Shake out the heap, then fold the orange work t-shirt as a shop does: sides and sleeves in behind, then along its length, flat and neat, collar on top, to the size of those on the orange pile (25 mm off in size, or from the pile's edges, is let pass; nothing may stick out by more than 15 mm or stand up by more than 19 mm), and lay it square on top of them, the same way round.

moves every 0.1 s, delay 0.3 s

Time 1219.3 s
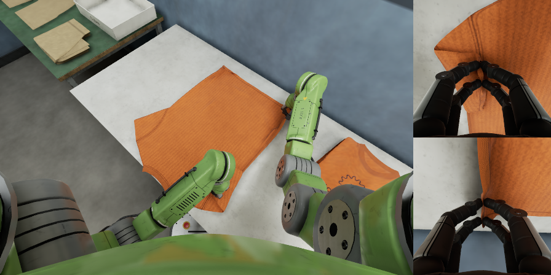C564 R596681372517596524420499559000t518495648i518510648m482507648r482492648e562630284 L507682287500600500429500570000t519504648i518489648m482493648r482507648e447636241 E500563

hold
hold
hold
R498497501500501500500 L501489501503499499500
R496494504 L502479503505497499500
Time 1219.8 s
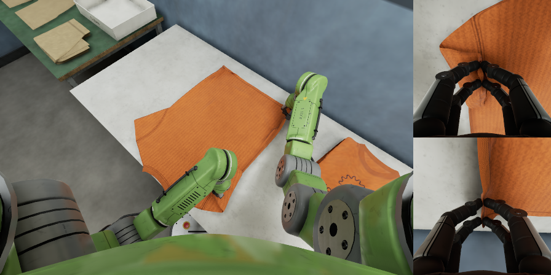C564 R596681372517596524420499559000t518495648i518510648m482507648r482492648e562630284 L507679287500600500429500570000t519504648i518489648m482493648r482507648e448635242 E500563

R495493506500502500500 L503475504506496498500
R495493505 L503476504506496498500
R495494505500502499500 L502475505506496498500
R494493506 L500476507506496499500
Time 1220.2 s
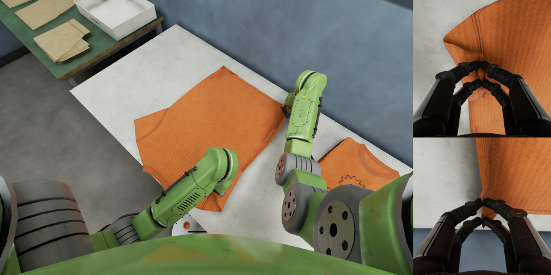C564 R595680373517596524420499560000t518495648i518510648m482507648r482492648e562629285 L508674288501600505427498568000t519504648i518489648m482493648r482507648e448634242 E500563

R493493506500501500500 L497478509505497498500
R492492507 L495478511505497497500
R491493508500501500500 L492479513504497497500
R491493508 L490480514504498497500
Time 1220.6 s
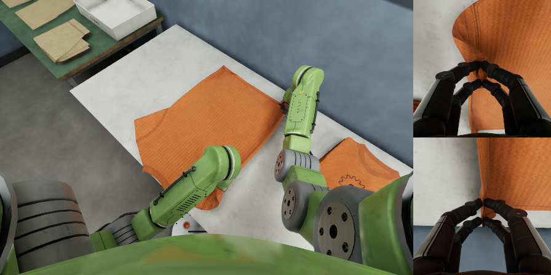C564 R593678376518596523422500562000t518495648i518510648m482507648r482492648e561628287 L509664291503599513423494564000t519504648i518489648m482493648r482507648e448632242 E500563

R490493508 L489480515504498497500
R491493508501501500500 L489481513504498497500
R494494505 L493488508
hold
